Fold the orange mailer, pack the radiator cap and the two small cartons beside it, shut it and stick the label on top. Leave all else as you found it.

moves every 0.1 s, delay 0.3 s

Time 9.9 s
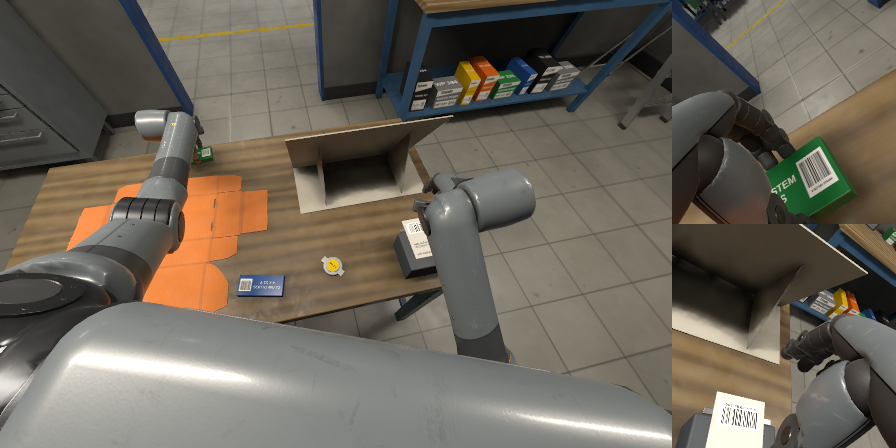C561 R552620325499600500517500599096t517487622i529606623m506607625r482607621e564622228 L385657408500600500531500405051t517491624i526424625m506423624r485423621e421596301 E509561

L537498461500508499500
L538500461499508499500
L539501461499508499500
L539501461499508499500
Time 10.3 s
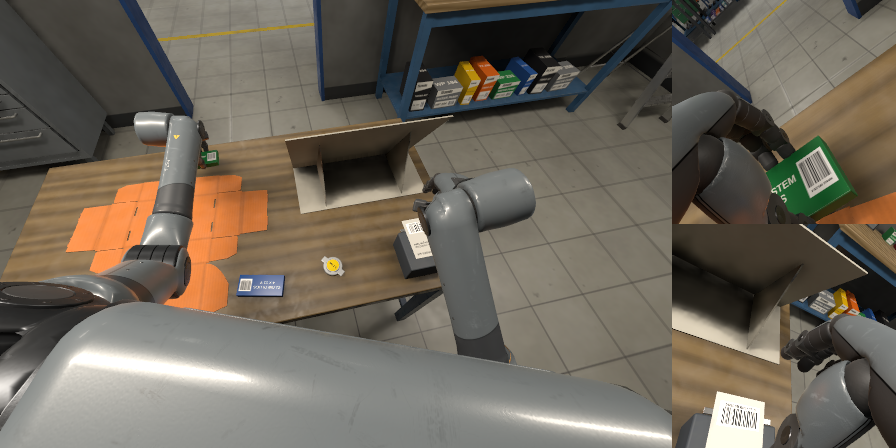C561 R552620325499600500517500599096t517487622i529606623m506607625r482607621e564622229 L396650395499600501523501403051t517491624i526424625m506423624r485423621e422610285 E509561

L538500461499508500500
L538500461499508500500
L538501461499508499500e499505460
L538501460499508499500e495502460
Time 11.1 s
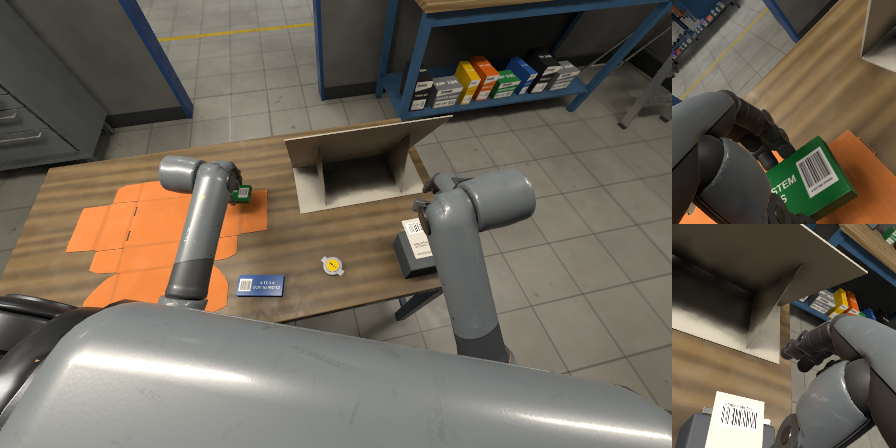C561 R552620325499600500517500599096t517487622i529606623m506607625r482607621e564622229 L428650360499600501500501400051t517491624i526424625m506423624r485423621e427621249 E509561

L544503472e503497478
L547504479500503500500e500497487
L550506484e506500495
L548510488e504501502
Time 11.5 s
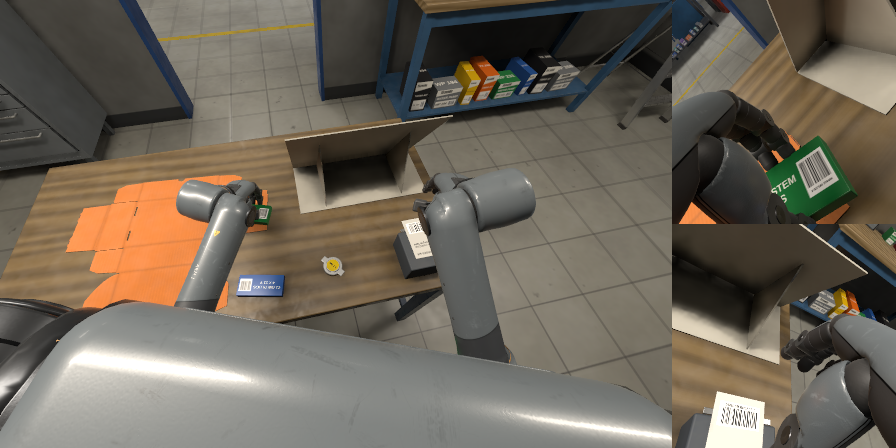C561 R552620325499600500517500599096t517487622i529606623m506607625r482607621e564622229 L445650344499600501489500401051t517491624i526424625m506423624r485423621e427619233 E509561

L542515491499500499500e504502504
L532521494e507502502
L524527495e500501504
L515527497e492499505
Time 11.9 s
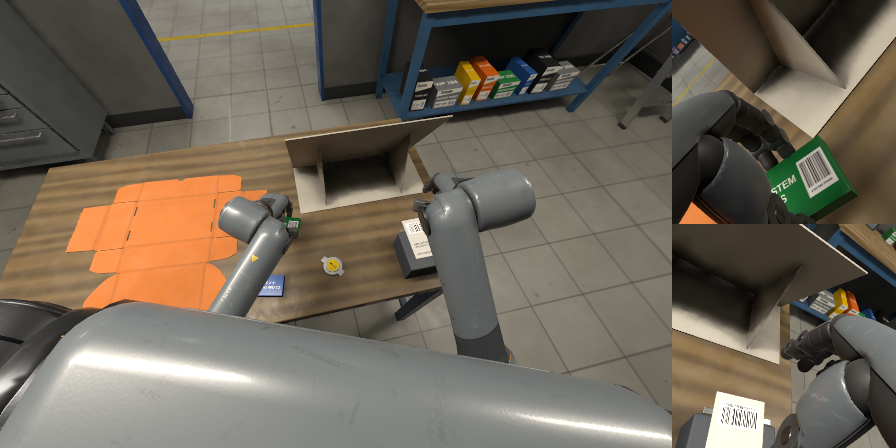C561 R552620325499600500517500599096t517487622i529606623m506607625r482607621e564622229 L465653336499600501487501401051t517491624i526424625m506423624r485423621e428619230 E509561

L505523498e494499503
L500515499
hold
L500501500
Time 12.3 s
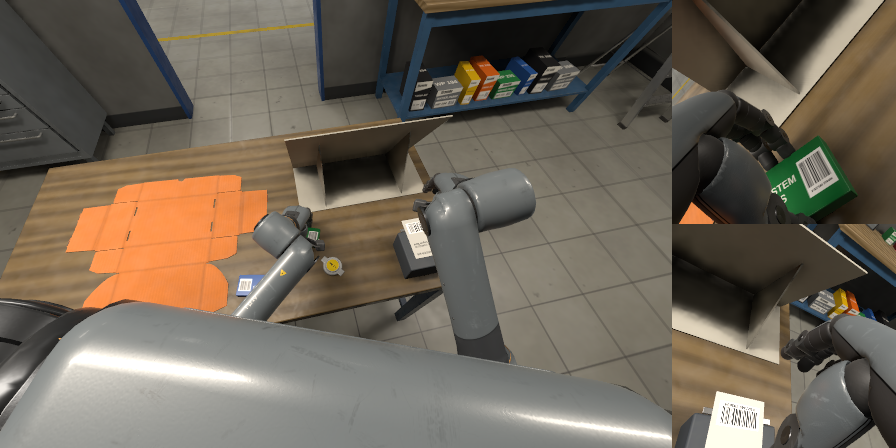C561 R552620325499600500517500599096t517487622i529606623m506607625r482607621e564622229 L476662334500600500487500401051t517491624i526424625m506423624r485423621e428619232 E509561

hold
hold
Lt500491500i500505500m500503500r500501500
L500500500t499500500i500501500m500501500r500501500
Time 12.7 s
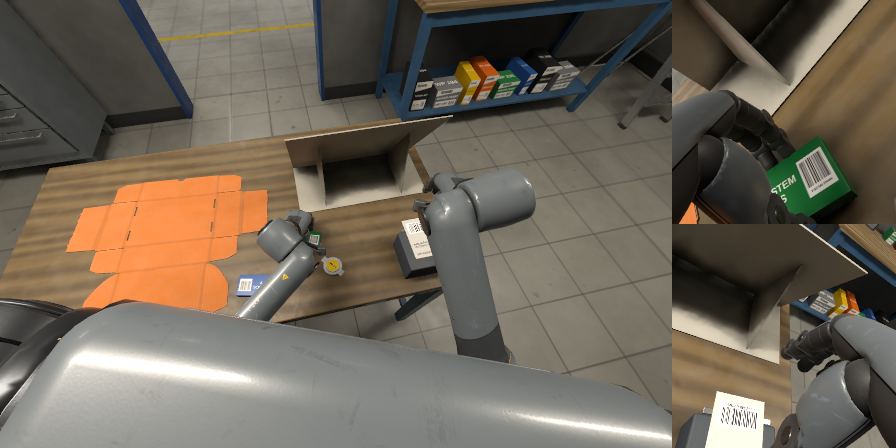C561 R552620325499600500517500599096t517487622i529606623m506607625r482607621e564622229 L477667333500600500487500401051t517491624i526424625m506423624r485423621e428619232 E509561

Lt500501500i500499500m500499500r500499500
Lt500501500i500498500m500498500r500498500
Lt500501500i500497500m500497500r500497500
Lt500502500i500497500m500497500r500497500
Lt500507500i501489500m500490500r499490500
Lt500511500i501485500m500485500r499485500
Lt500514499i502482500m500482500r498482500
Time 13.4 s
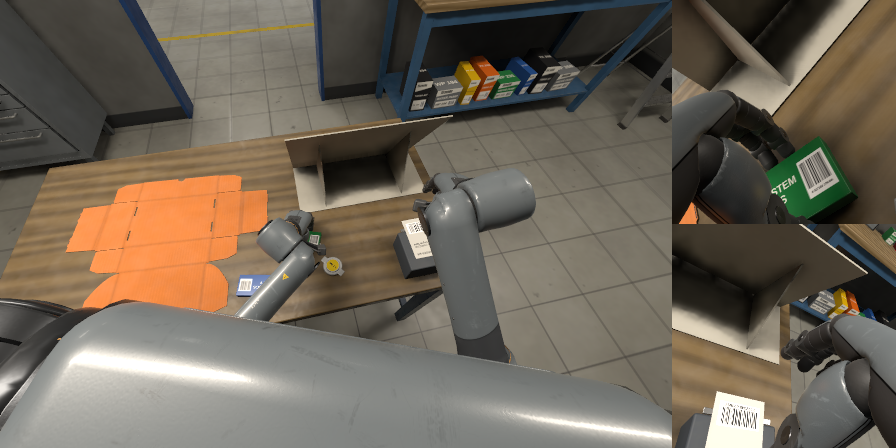C561 R552620325499600500517500599096t517487622i529606623m506607625r482607621e564622229 L477667333500600500487500401056t517493624i526422625m506421625r485421621e428619232 E509561

Lt500509499r499487500
Lt500503500m500493500
hold
L500501500
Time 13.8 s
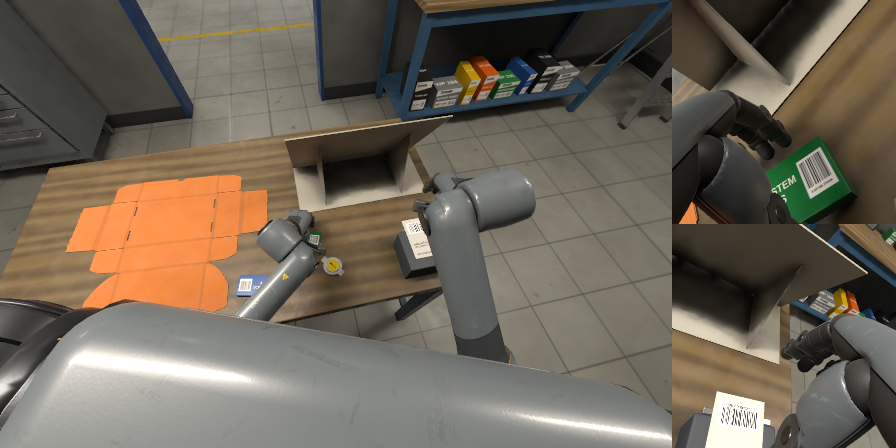C561 R552620325499600500517500599096t517487622i529606623m506607625r482607621e564622228 L477667333500600500487500401083t517505624i528405625m506406625r483406621e428619232 E509561

hold
L500492500
L500477500
L501466500500501500500
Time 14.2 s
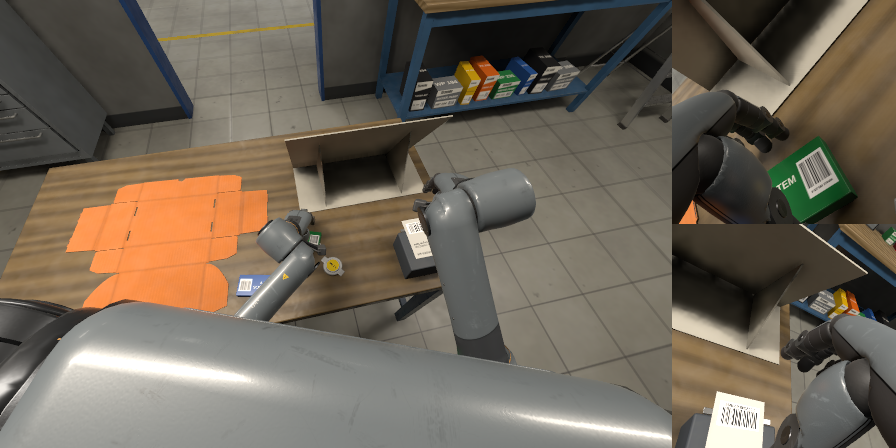C561 R552620325499600500517500599096t517487622i529606623m506607625r482607621e564622228 L477668333500600500487500401092t517508623i528400625m506399625r483399621e428619232 E509561

L502460501501503500500
L504459501502507500500
L505461501503512499500
L506462501503516499500
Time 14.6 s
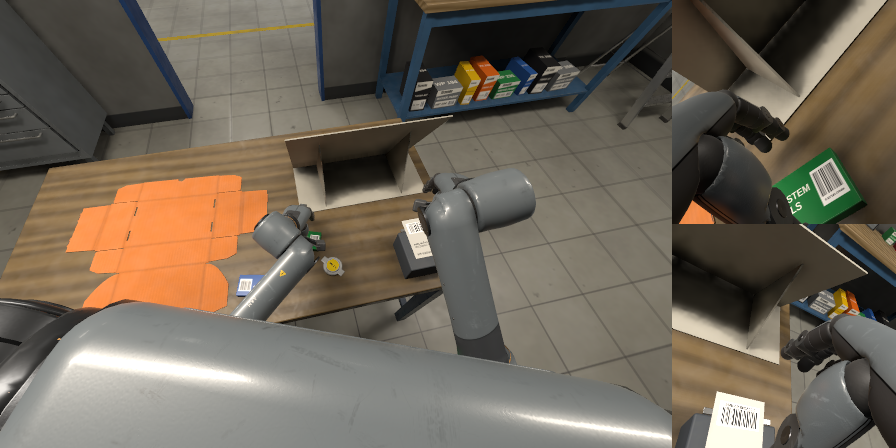C561 R552620325499600500517500599096t517487622i529606623m506607625r482607621e564622228 L477659333500600500487500401092t517508624i528400625m506399625r483399621e428619232 E509561

L507463501503517499500
L508464501504517498500
L508464502504516498500
L506472501502512499500
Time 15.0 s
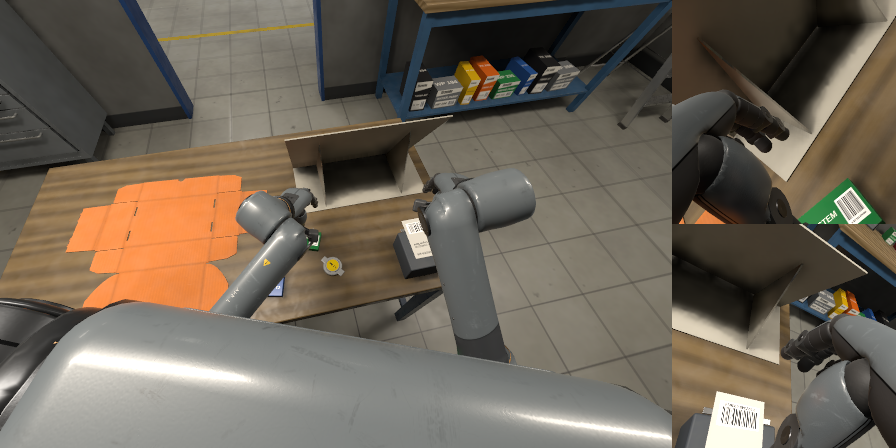C561 R552620325499600500517500599096t517487622i529606623m506607625r482607621e564622229 L479641334501600505470505405092t517508624i528400625m506399625r483399621e423619237 E509561

L503487500501506499500
hold
L500500500
hold
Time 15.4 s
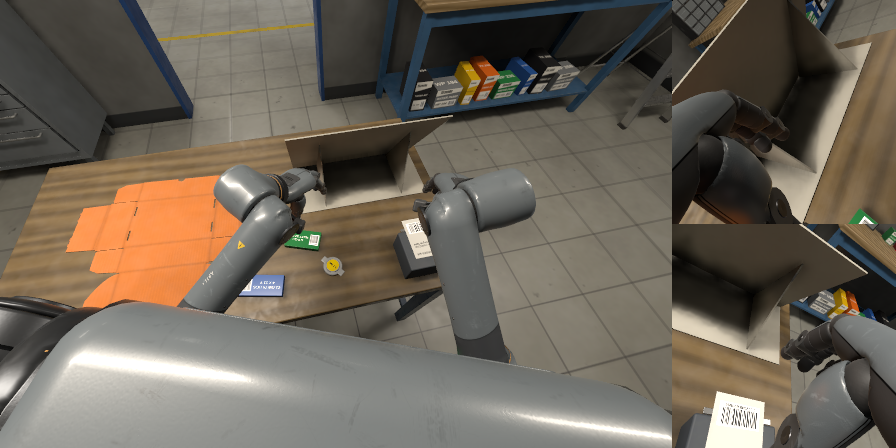C561 R552620325499600500517500599096t517487622i529606623m506607625r482607621e564622228 L483627334505599509449510414092t517508624i528400625m506399625r483399621e419618245 E509561

E507499
E527494
E557488
E589481
E617475
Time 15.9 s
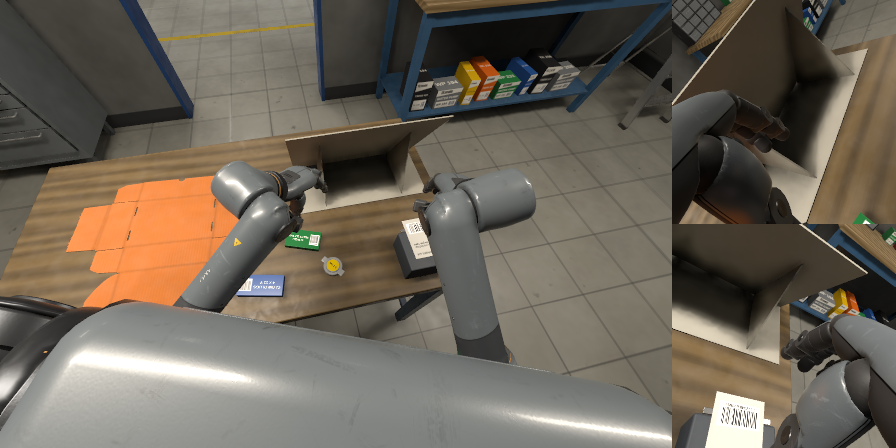C561 R552620325499600500517500599096t517487622i529606623m506607625r482607621e564622228 L483626335506599509448511415092t517508624i528400625m506399625r483399621e418618245 E509561

E637471
E647469
E646469
E633472
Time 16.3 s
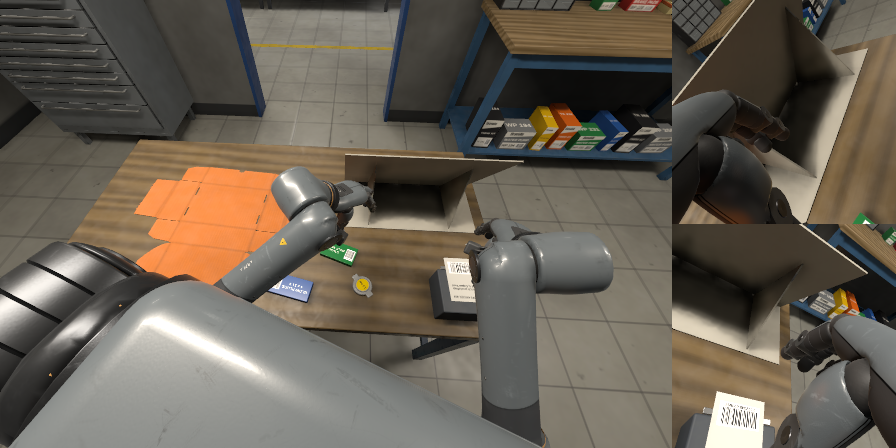C558 R574621307499600500542500591096t517487622i529606623m506607625r482607621e561623211 L510627334508599507428511432092t517508624i528400625m506399625r483399621e424619265 E524558

E610477
E578484
E544491
hold
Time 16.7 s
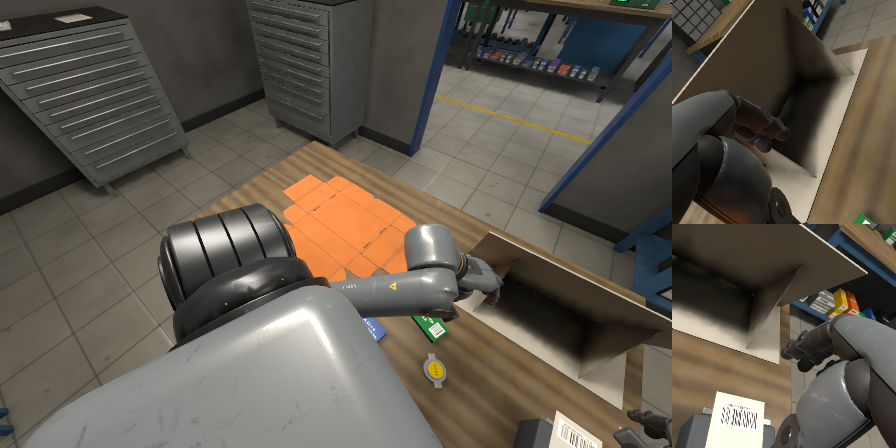C550 R603624247500600500587500548096t517487622i529606623m506607625r482607621e535625177 L567629307511599501401511487092t517508624i528400625m506399625r483399621e457621301 E560550

hold
hold
hold
hold
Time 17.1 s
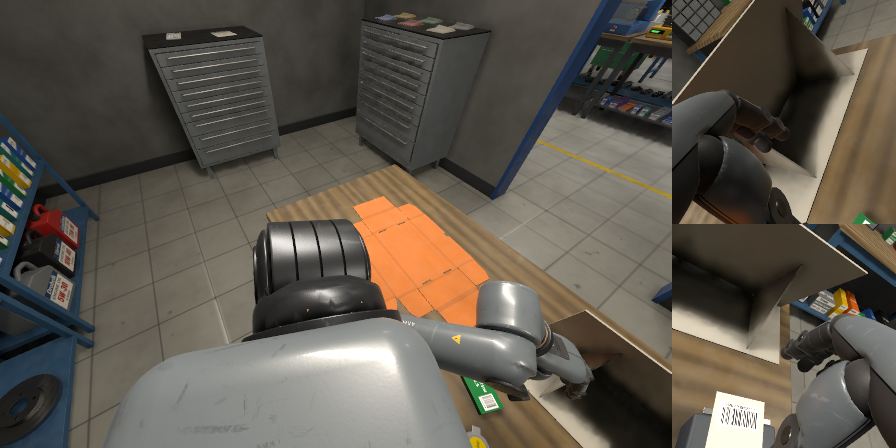C546 R602625210500600501599500517096t517487622i529606623m506607625r482607621e515627167 L588631279511599498403511521092t517508624i528400625m506399625r483399621e483623310 E580546

hold
B500500499
B499500494
B498500485
B496500475
L500500499 B495500466
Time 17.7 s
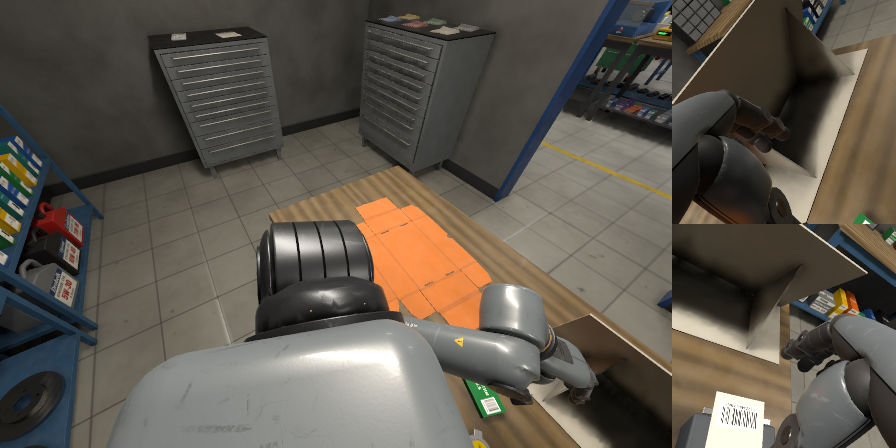C546 R602625209500600501599500516096t517487622i529606623m506607625r482607621e515627167 L588631278511599498403511522092t517508624i528400625m506399625r483399621e483623310 E580546

R499500498 B493500458
L500500499 B492500451
B491500444
L500499499 B490501438
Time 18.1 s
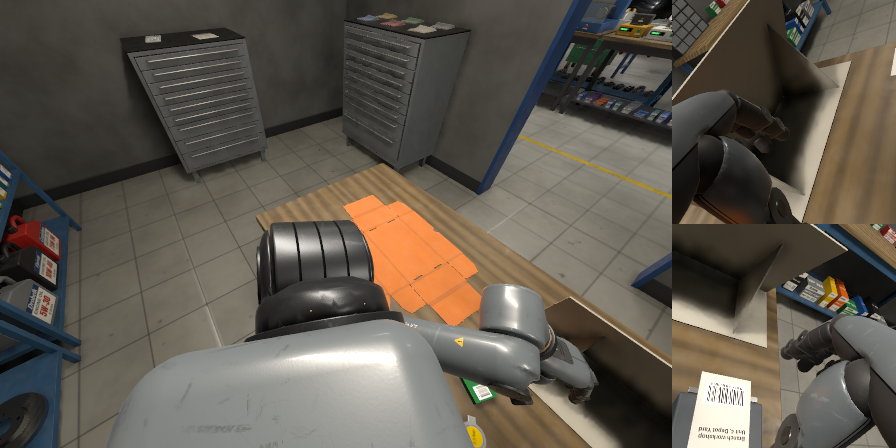C546 R602625209500600500599500516096t517487622i529606623m506607625r482607621e516627167 L588631278511599498403511522092t517508624i528400625m506399625r483399621e482623310 E580546

B489501432
B489501428
B488501424
R500499499 B487501421
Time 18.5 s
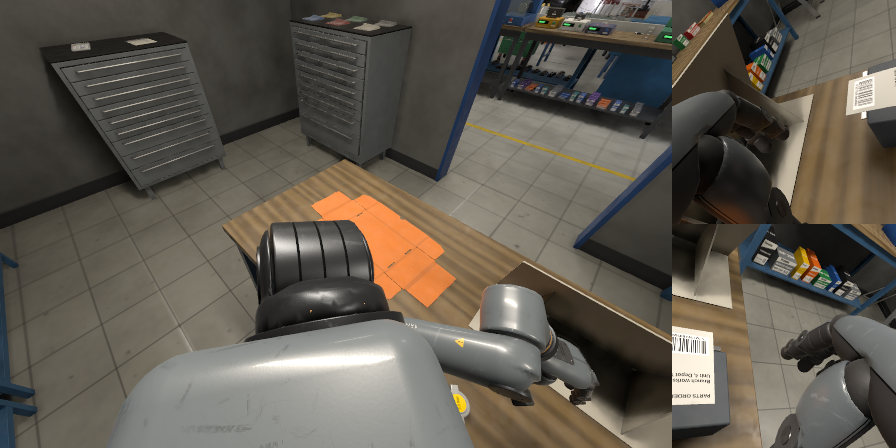C546 R602625209500600501599500516096t517487622i529606623m506607625r482607621e516627167 L589631278511599497403511522092t517508624i528400625m506399625r483399621e482623310 E580546

L499500500500501500500 B487501419
B487501419
L500500500 B487501419
B488501421
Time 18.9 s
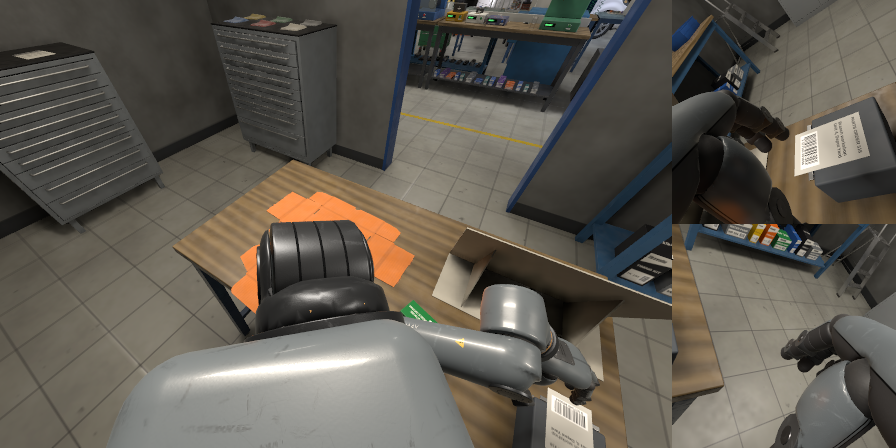C546 R602625209500600501599500516096t517487622i529606623m506607625r482607621e517627167 L589631278510599498403511522092t517508624i528400625m506399625r483399621e482623310 E580546

B488501424
B488501427
B489501432
R499500501 B490501437
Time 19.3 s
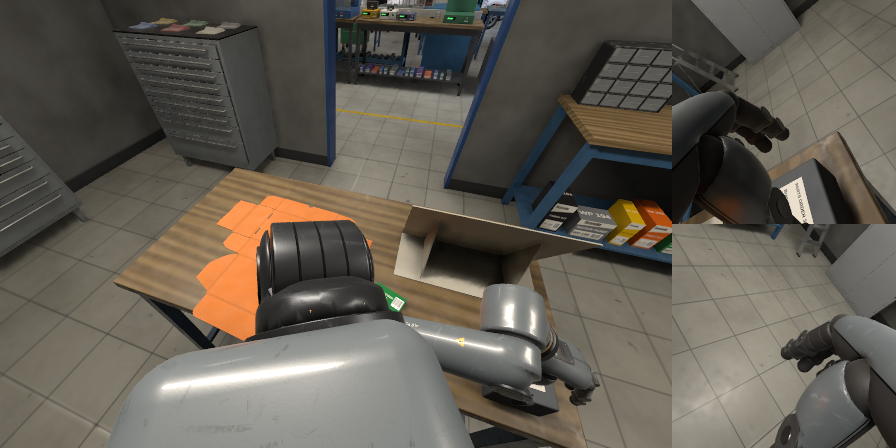C546 R602625209500600501599500516096t517487622i529606623m506607625r482607621e517627167 L589631278510599498403511522092t517508624i528400625m506399625r483399621e482623310 E580546

B491501444
B492501451
L500500501 B494501458
R500500501 B495501466
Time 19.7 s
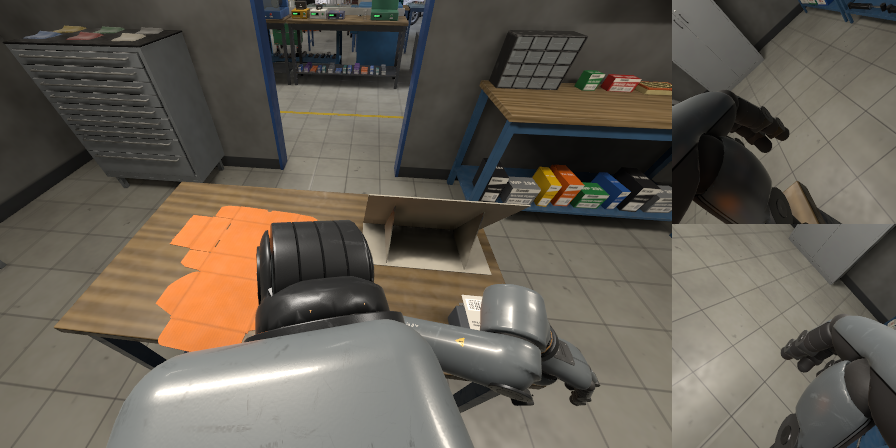C546 R602625209500600501599500516096t517487622i529606623m506607625r482607621e516627167 L589631278510599498403511522092t517508624i528400625m506399625r483399621e482623310 E580546

B496501475
L500500501500499500500 B497501484
R500500501 L499500501
B497501499
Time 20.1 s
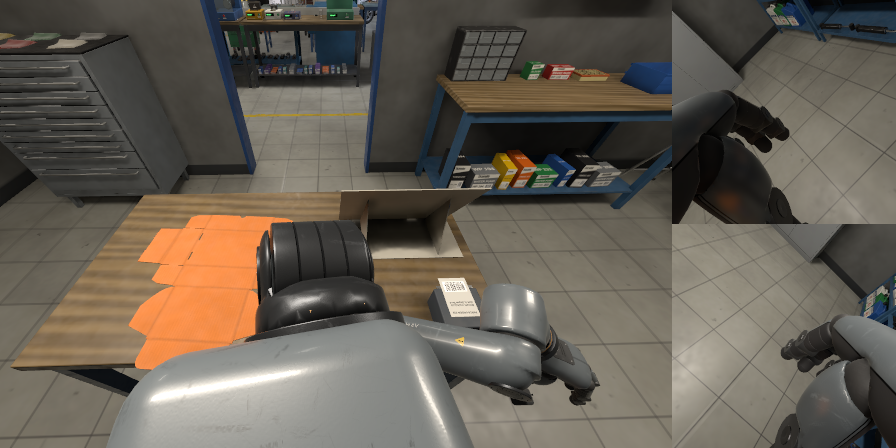C546 R601625209500600501599500516096t517487622i529606623m506607625r482607621e515627167 L589631278510599498403511522092t517508624i528400625m506399625r483399621e483623310 E580546

R501500501 B491501501
B483501501
B474501502
B467500504
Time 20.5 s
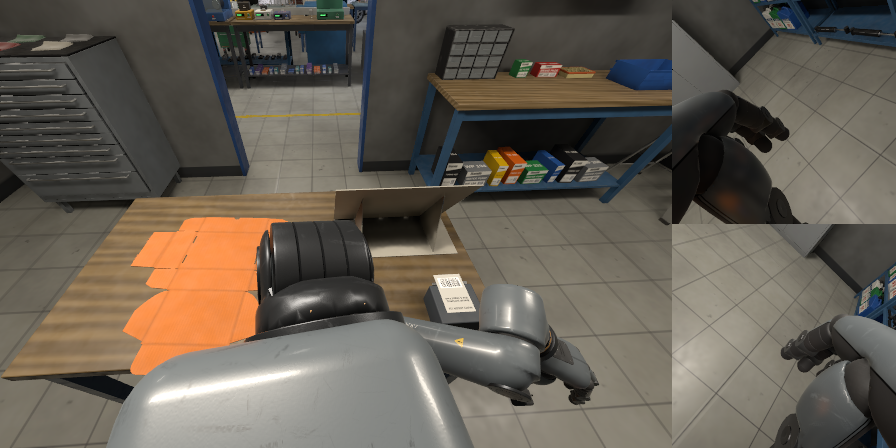C546 R601625209500600501599500516096t517487622i529606623m506607625r482607621e514627166 L588631278510599498403511522092t517508624i528400625m506399625r483399621e483623310 E580546

B460500505
B454500504
B448500503
B443500504
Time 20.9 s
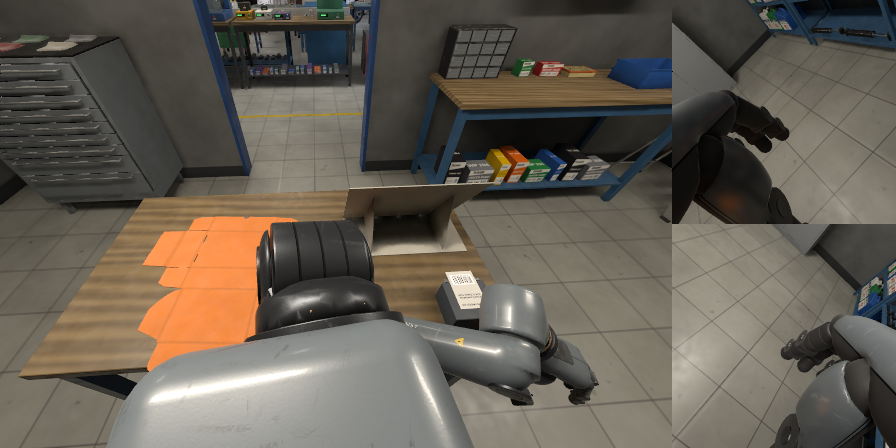C546 R602625210500600501599500516096t517487622i529606623m506607625r482607621e514627167 L588631278510599498403511522092t517508624i528400625m506399625r483399621e483623310 E580546

B438500503
B435499503
B432499503
B430499502
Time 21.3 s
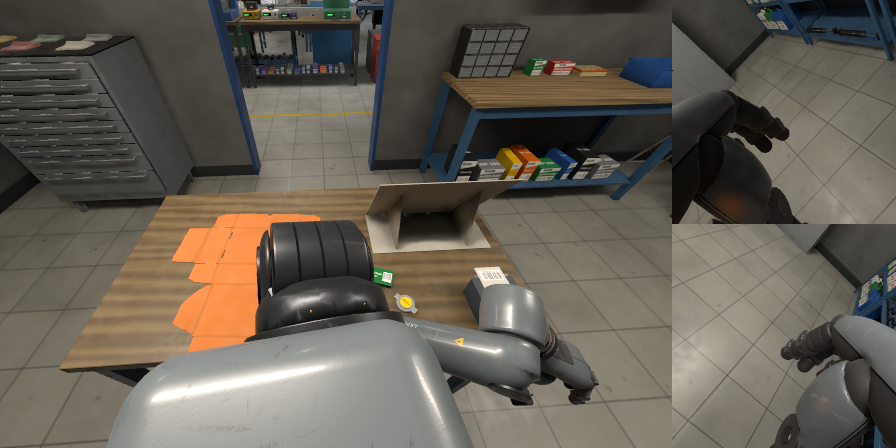C546 R601625209500600501599500516096t517487622i529606623m506607625r482607621e517627167 L588631278510599498403511522092t517508624i528400625m506399625r483399621e486623310 E580546

B430499500
B430499500
B431499499
B433500499
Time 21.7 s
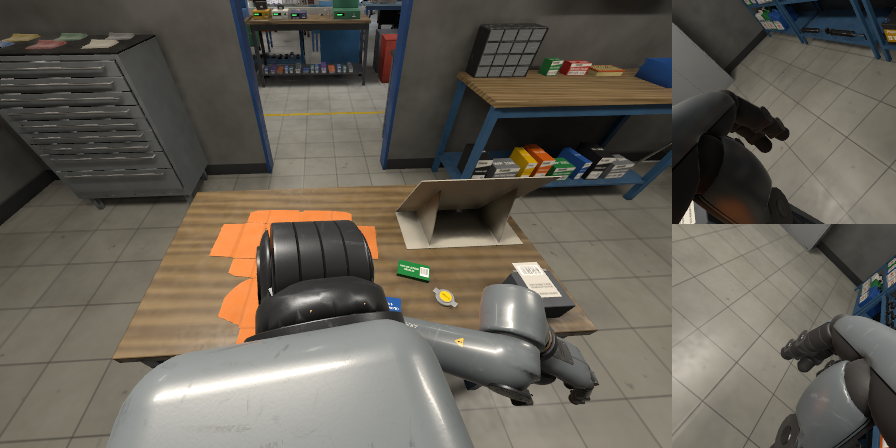C546 R602625209500600501599500516096t517487622i529606623m506607625r482607621e514627166 L588631278510599498403511522092t517508624i528400625m506399625r483399621e483623310 E580546

B436500499
B440500499
B445500500
B450500499
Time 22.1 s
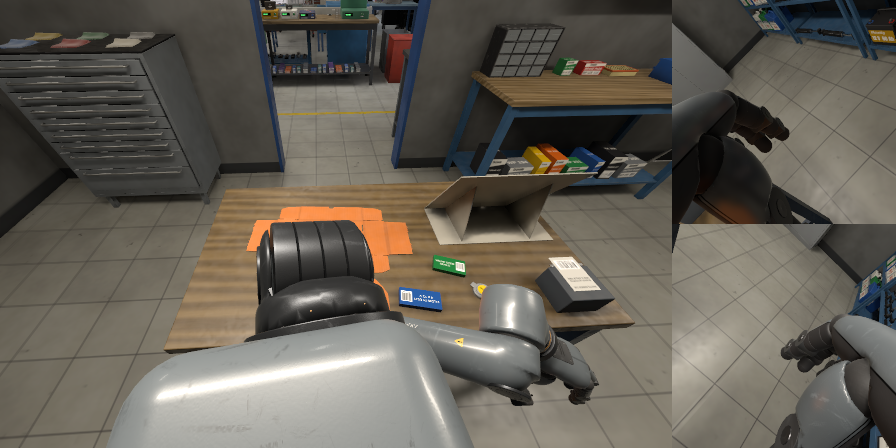C546 R602625209500600501599500516096t517487622i529606623m506607625r482607621e518627167 L588631278511599498403511522092t517508624i528400625m506399625r483399621e487623311 E580546

B456500500
B462500500
B469500500
B477500500
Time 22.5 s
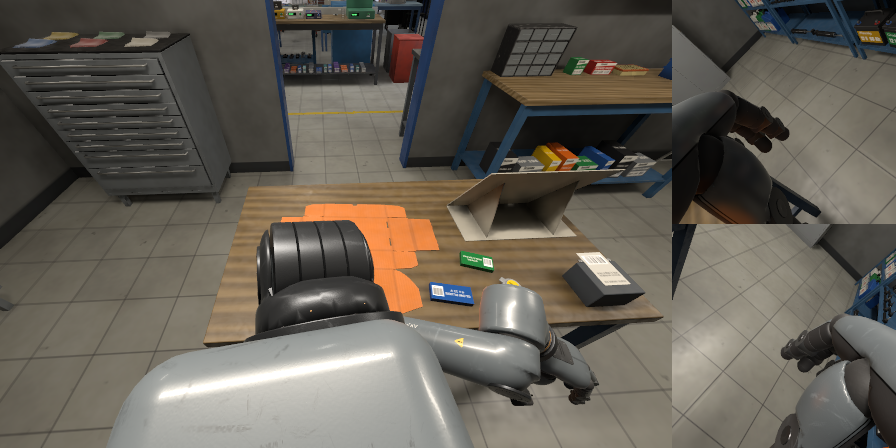C546 R602625209500600501599500516096t517487622i529606623m506607625r482607621e517627167 L589630278511599498403511522092t517508624i528400625m506399625r483399621e486623310 E580546

B485500500
B493500500
B499500502
L502501501 B502500507
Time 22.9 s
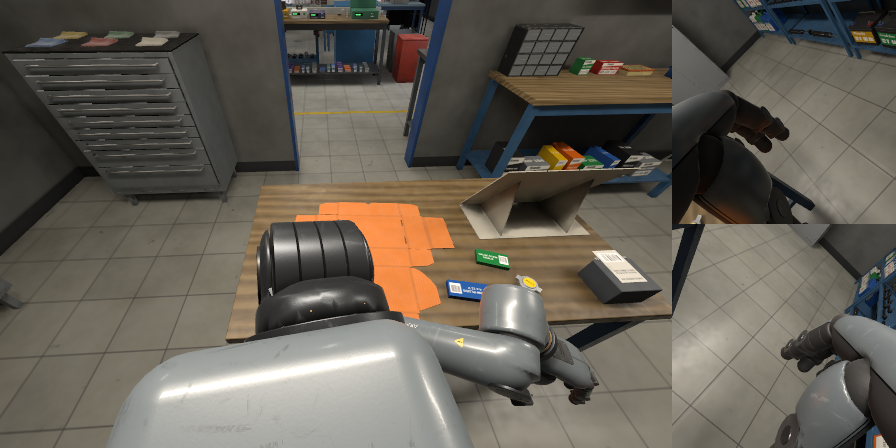C546 R602625209500600501599500516096t517487622i529606623m506607625r482607621e515627167 L589630278511599498403511522092t517508624i528400625m506399625r483399621e484623310 E580546

B503500514
B503500523
R499499501 B504500530
B505500537
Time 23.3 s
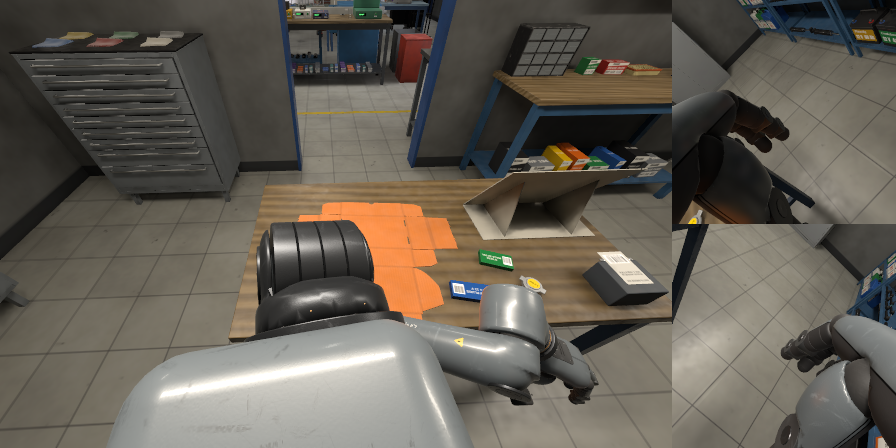C546 R602625209500600501599500516096t517487622i529606623m506607625r482607621e514627166 L588631278510599498403511522092t517508624i528400625m506399625r483399621e483623310 E580546

L500500501 B506500543
B507500550
R500500501 B508500555
B509500560
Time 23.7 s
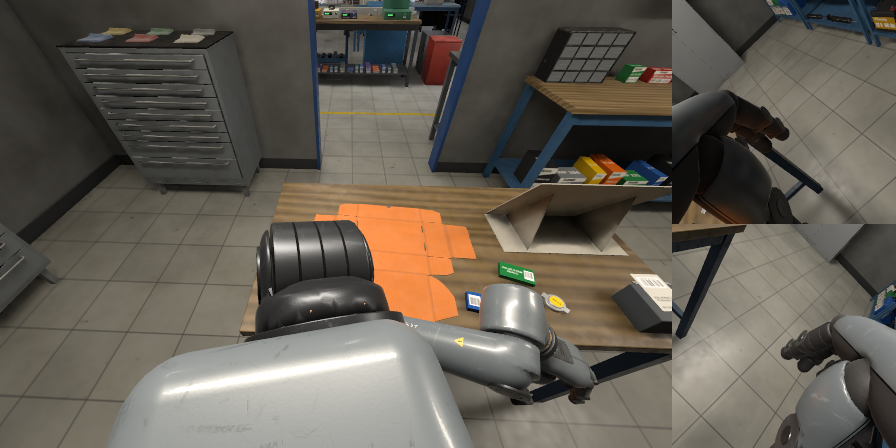C546 R602625210500600501599500516096t517487622i529606623m506607625r482607621e513627166 L588631278511599498403511522092t517508624i528400625m506399625r483399621e484623310 E580546

R500500501 B510500565
B510500570
B510500574
L499500501 B511500578
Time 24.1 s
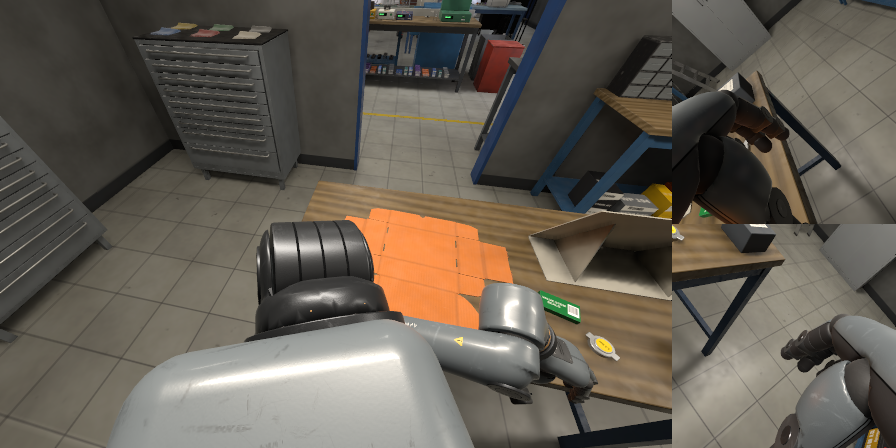C546 R602625210500600501599500516096t517487622i529606623m506607625r482607621e513627166 L588631278511599498403511522092t517508624i528400625m506399625r483399621e485623310 E580546

L499500501 B512501581
B512501583
B512501583
B512501584
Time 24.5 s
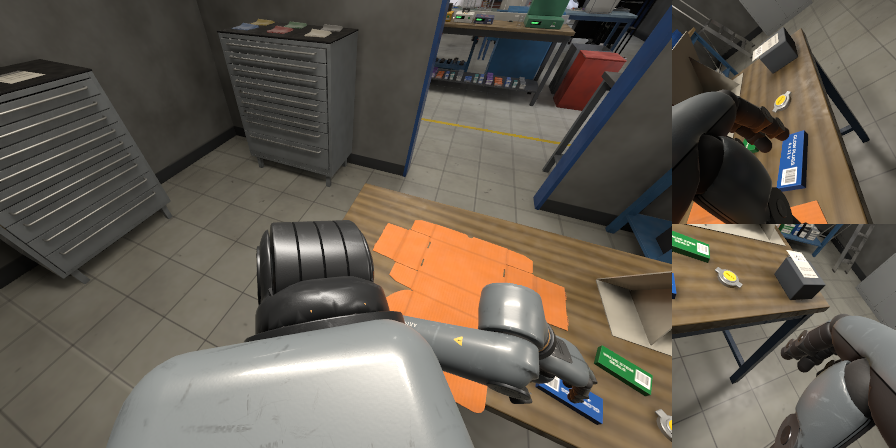C546 R602625210500600501599500516096t517487622i529606623m506607625r482607621e515627167 L588631278510599498403511522092t517508624i528400625m506399625r483399621e483623310 E580546

B512501584
B512501584
B512501582
B512501581
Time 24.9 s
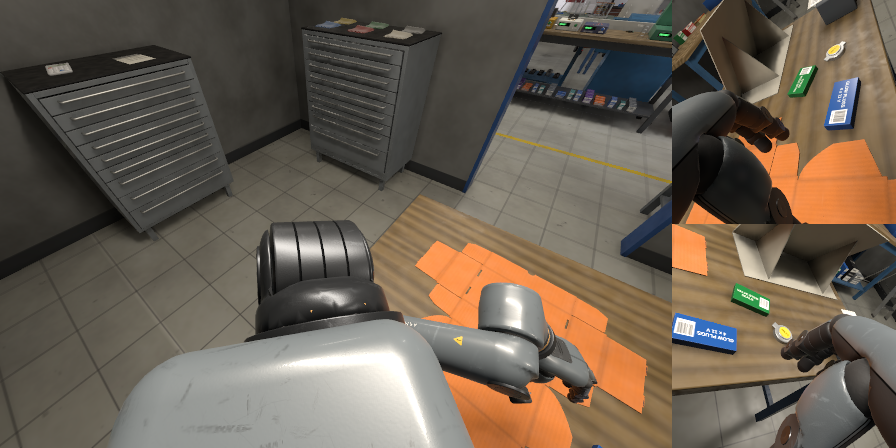C546 R602625210500600501599500516096t517487622i529606623m506607625r482607621e512627166 L588631278510599498403511522092t517508624i528400625m506399625r483399621e485623310 E580546

B511501578
B511501574
B510501570
B509501566
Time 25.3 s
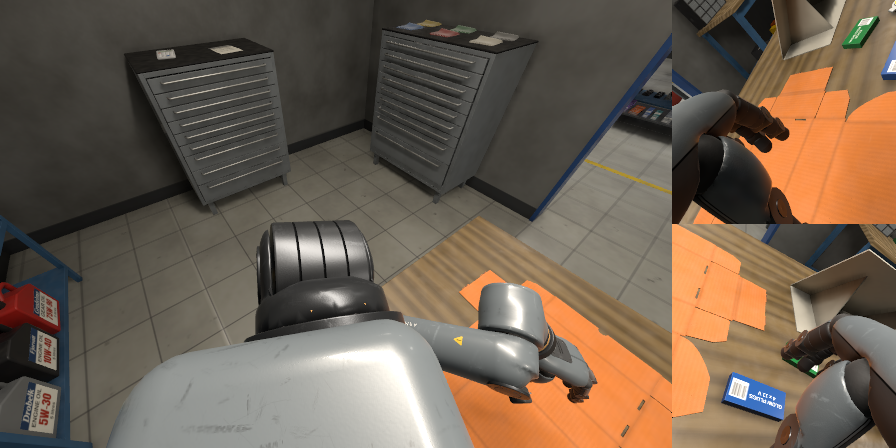C546 R602625210500600501599500516096t517487622i529606623m506607625r482607621e512627166 L588631278510599498403511522092t517508624i528400625m506399625r483399621e485623310 E580546

B509501561
B508500555
L500500499 B507500549
B506500543
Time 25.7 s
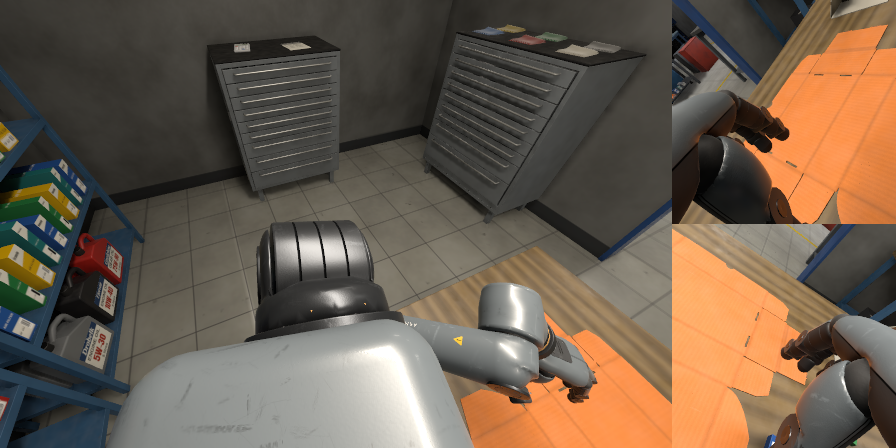C546 R602625210500600501599500516096t517487622i529606623m506607625r482607621e515627167 L588631278510599498403511522092t517508624i528400625m506399625r483399621e483623310 E580546

B506500537
R499500499 B505500530
R500500499 B503500523
B502500516
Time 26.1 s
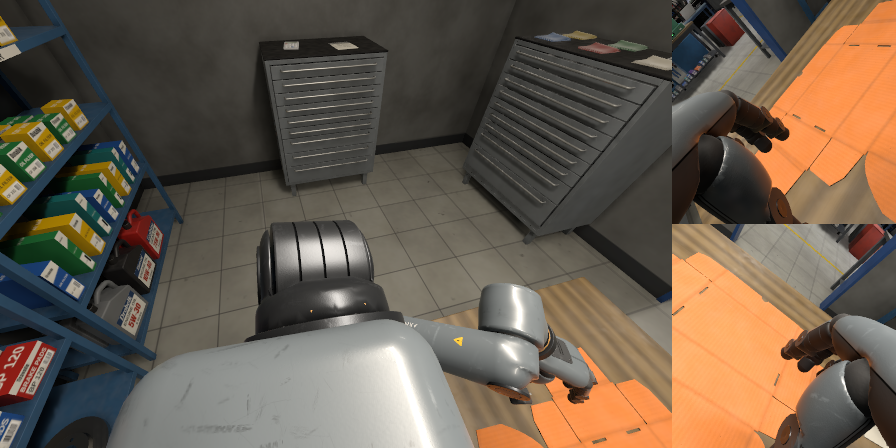C546 R602625210500600500599500516096t517487622i529606623m506607625r482607621e514627166 L588631278510599498403511522092t517508624i528400625m506399625r483399621e484623310 E580546

R499499499 L500499499 B501500509
hold
R500500499 L500500499
hold
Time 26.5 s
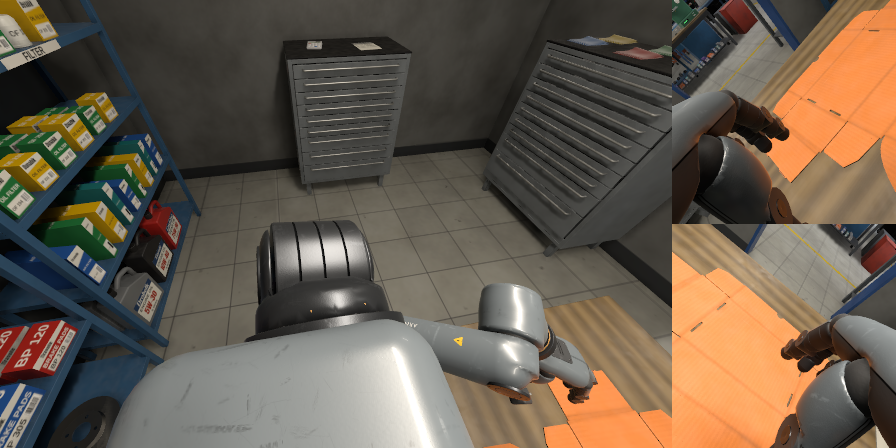C546 R602625210500600500599500516096t517487622i529606623m506607625r482607621e514627166 L588631278511599498403511522092t517508624i528400625m506399625r483399621e483623310 E580546

hold
hold
R500501500 L500501500
R500506500e500506500 L500506500e500506500
R500514500e500515500 L500514500e500515500
